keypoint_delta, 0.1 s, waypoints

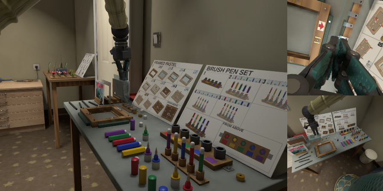R -99 136 1103, 7 100 4, 88 -8 47, 1. Camera 1124, 0 21 98, 100 -2 0

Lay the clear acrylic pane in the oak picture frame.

R389528368577485536567475531
